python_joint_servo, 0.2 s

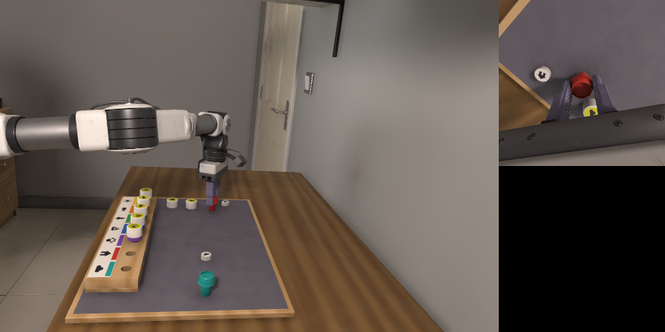R joints 27 99 -99 79 -80 82 -90, 833 119 50, 1 0 -100, -64 -77 -1, 30. Torso joints 602. Base. Camera 478 -851 459, 41 87 -28, 91 -41 9
arm.servo_j([0.476, 1.722, -1.729, 1.370, -1.398, 1.440, -1.570])
arm.gripper.move(0.030)
torso.move(0.602)
base.move(0.000, 0.000, 0.000)

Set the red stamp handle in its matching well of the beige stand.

arm.servo_j([0.499, 1.756, -1.701, 1.395, -1.373, 1.468, -1.567])
arm.gripper.move(0.000)
